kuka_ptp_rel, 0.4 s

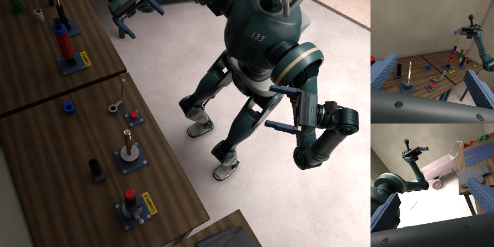R joints 59 38 -18 93 -46 83 -27, 437 -139 483, -17 98 -7, 96 15 -24, 110. L joints 16 45 60 136 -64 87 0, 289 302 483, 67 -74 -7, -74 -67 0, 110. Torso joints 422. Base. Camera 814 502 1227, -33 -33 -88, -82 56 10

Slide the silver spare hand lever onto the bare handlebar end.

R: PTP_REL {A1 -0.04, A2 0.05, A3 0.06, A4 0.06, A5 0.05, A6 0.00, A7 0.00}
L: PTP_REL {A1 0.02, A2 0.04, A3 0.03, A4 0.07, A5 0.03, A6 -0.03, A7 0.08}
SET_base({forward 17.6, left 51.3, turn_left 4.03})
